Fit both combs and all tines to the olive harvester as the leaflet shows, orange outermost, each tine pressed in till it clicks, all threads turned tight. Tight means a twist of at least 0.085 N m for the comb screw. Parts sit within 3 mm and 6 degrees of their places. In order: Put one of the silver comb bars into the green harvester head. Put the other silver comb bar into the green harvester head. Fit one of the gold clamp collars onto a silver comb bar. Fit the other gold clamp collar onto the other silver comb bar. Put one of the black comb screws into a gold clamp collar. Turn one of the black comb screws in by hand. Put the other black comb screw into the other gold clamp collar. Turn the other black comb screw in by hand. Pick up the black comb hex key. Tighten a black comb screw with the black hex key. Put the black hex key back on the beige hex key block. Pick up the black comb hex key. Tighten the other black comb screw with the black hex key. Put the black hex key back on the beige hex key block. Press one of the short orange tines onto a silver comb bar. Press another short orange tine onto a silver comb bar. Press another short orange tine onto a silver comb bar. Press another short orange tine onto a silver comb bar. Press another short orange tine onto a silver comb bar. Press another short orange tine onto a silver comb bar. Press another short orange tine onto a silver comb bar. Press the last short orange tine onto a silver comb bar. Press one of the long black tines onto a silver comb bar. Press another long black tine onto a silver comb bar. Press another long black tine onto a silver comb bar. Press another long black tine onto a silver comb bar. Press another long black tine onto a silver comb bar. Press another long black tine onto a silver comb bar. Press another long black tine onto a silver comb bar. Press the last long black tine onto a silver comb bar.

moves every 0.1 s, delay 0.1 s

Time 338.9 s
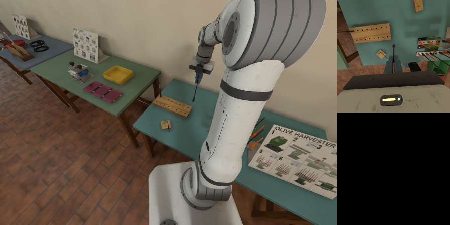C552 R545607386499600500587501451003e536517298

R553472466
R553472466
R553472465499501499500
R552477466
R545498472
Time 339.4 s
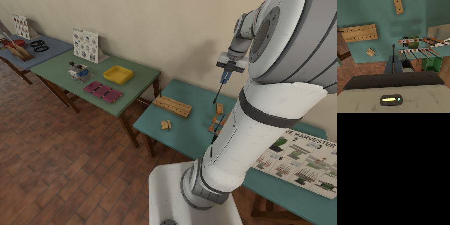C552 R571594368499600500587501450003e538514284

R535524479
R520547489
R508556496
R501547499
R500532500
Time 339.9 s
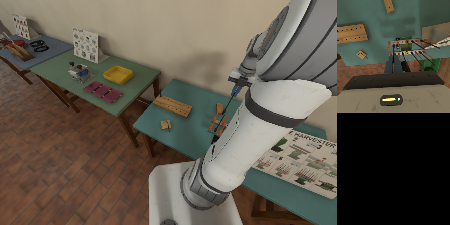C552 R580613362500600500587500450003e542515288

R500517500
R500509500
hold
R500501500
hold
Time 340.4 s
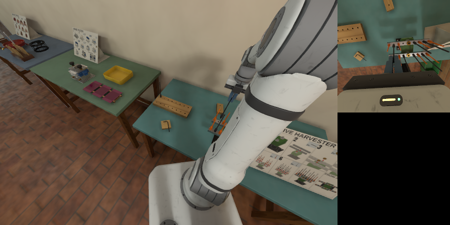C552 R580618363500600500587500450003e543516290

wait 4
R498508498
R497515496
R497518496
R499516498
R500514500
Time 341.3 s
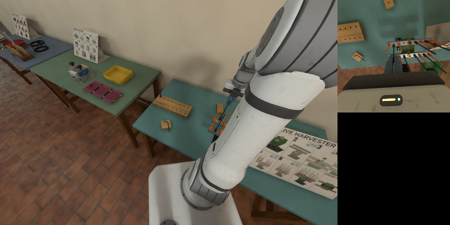C552 R579624362500600500587500450003e544516291

R500513500
R500512500
R500511500
R500510500
R500509500
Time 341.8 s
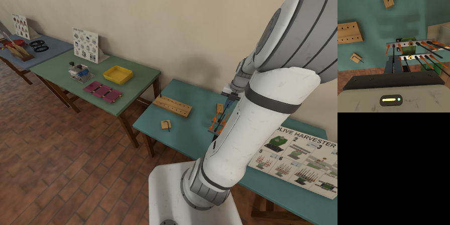C552 R580629362500600500587500450003e545517294

R500510500
hold
R499508500
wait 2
R499502500
R499498500
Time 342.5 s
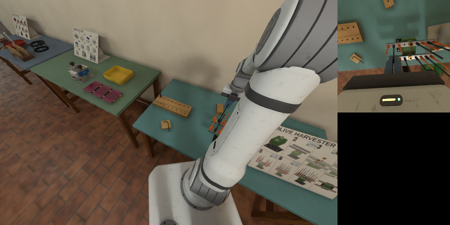C552 R580630362500600500587500450003e545517294

R499497500
hold
hold
R499497500500499500515
hold
hold
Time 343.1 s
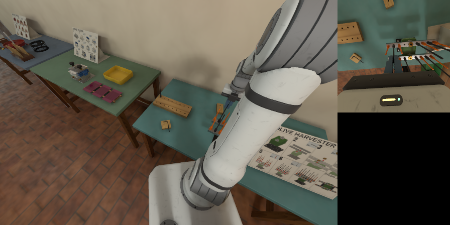C552 R579629361500600501587500451009e545517294

hold
hold
hold
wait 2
R500492500
R500479500
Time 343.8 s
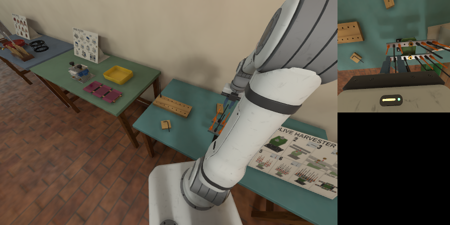C552 R579629361500600500587500451018e545517293

R492471507
R479472518
R465485531
R456501539
R452513542
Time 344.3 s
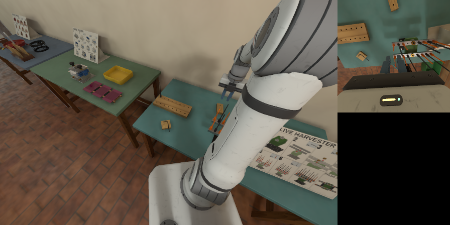C552 R570618370501600500587500451018e541517294

R450517544500500501500
R450517544
R450517544
R450517543
R450517543
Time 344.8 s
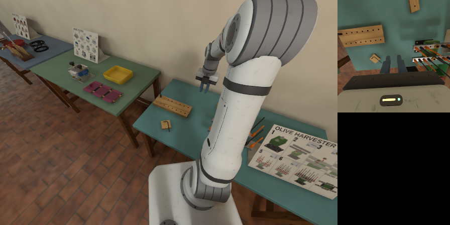C552 R545626391500600499587499451018e536523313

R450517544
R450517544
R450517544
R451517543
R451517543
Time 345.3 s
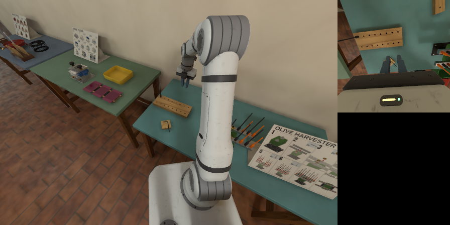C552 R521634413501600499587499451018e526535332

R451517544
R450517544
R450517544
R451517543
R453516542
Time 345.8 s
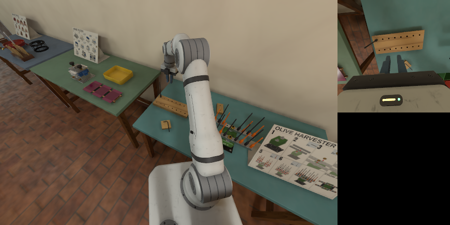C552 R496642434501600499587499451018e514557350

R461516535
R474515523
R487512512
R494507506
R497504503
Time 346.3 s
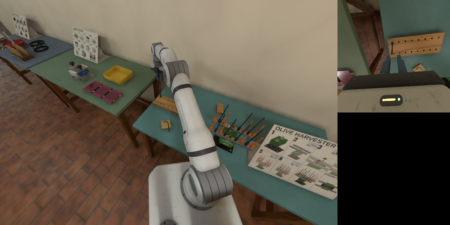C552 R481649447500600499587499451018e507576359

hold
hold
hold
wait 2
R501509500501501500500
R502519500
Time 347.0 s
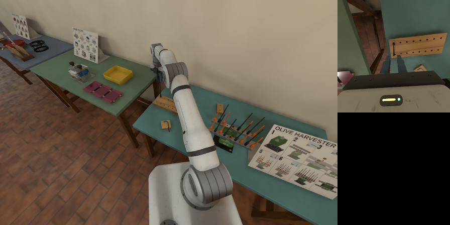C552 R481650447500600500587500451018e507577359

R502524500
R501520501
R500512500
hold
hold
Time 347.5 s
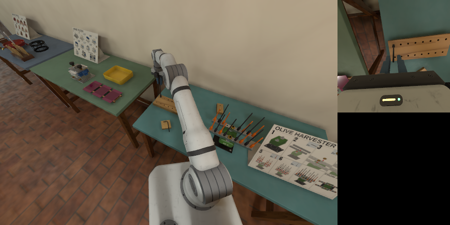C552 R482659447500600500587500450018e507579360

hold
hold
R500500500500500500482
hold
hold
hold
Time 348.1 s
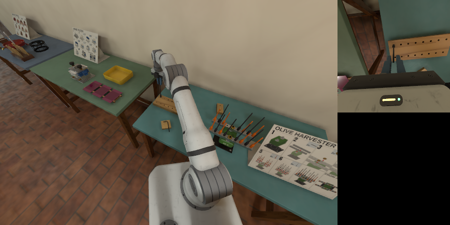C552 R481659448500600500587500450005e506579360

hold
hold
R500497500
R501485500
R502469499
R506450495
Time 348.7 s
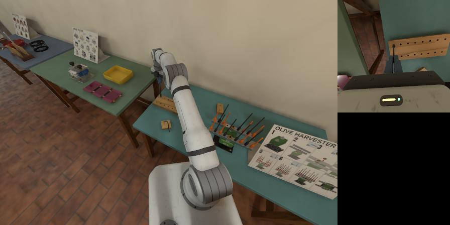C552 R482653448500600501587500450003e507577359

R511440490
R520437482
R528442475
R536449469
R542455465
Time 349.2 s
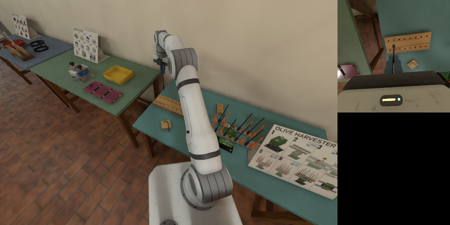C552 R493625438500600501587501450003e514554348

R546462462
R548467460
R549470459
R550471458
R550472458
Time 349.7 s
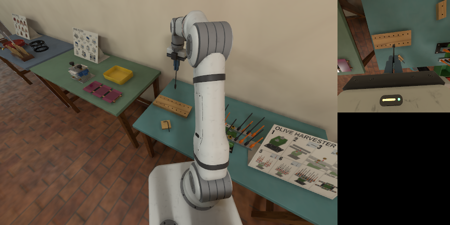C552 R516608419500600501587501450003e526532327

R551473458
R550473458
R550472458
R550472458
R551472458
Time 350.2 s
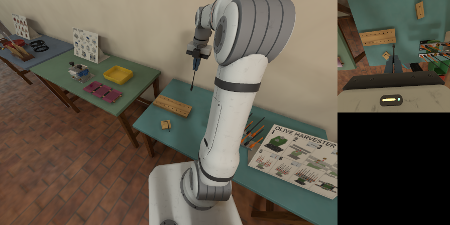C552 R541594398499600501587501451003e535520306

R551472458
R551473458
R551475458
R552478457
R553484456
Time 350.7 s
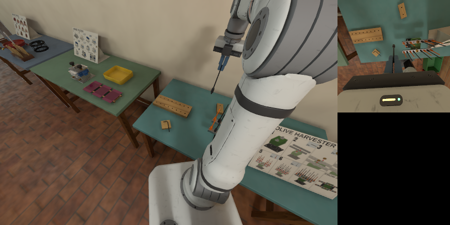C552 R566582377499600501587501451003e538515288

R554492456499500499500
R551509458
R547526462
R535545472
R524558482
